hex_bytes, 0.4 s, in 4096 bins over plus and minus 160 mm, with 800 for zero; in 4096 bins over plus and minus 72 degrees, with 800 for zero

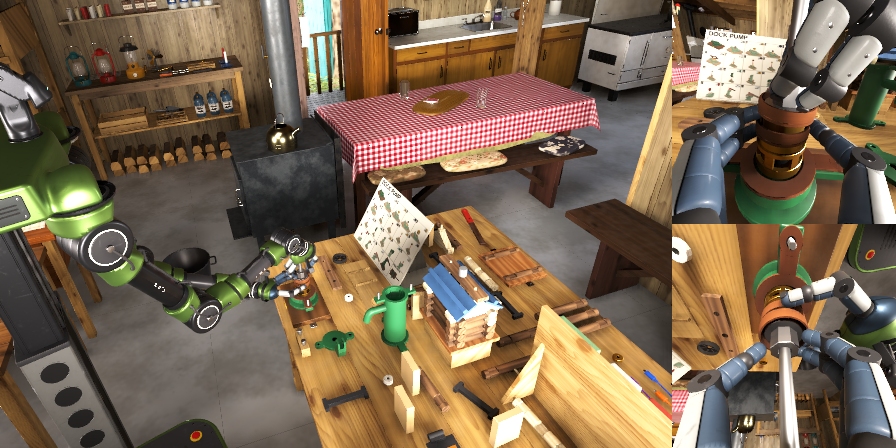R -194 1033 1328, -19 92 33, -87 0 -49, 39, tips 0 -28 145, 12 28 147, -12 27 147. L -203 1081 1326, 95 0 32, 32 -1 -95, 50, tips 0 34 145, 12 -31 146, -12 -34 146. Base. Camera 1190, -4 54 84, 100 7 0

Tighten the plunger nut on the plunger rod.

7F98018007FD7FC7FBAD680080080080080C800800800800800800800800800800B9B8008008008008008008007F3808800800800
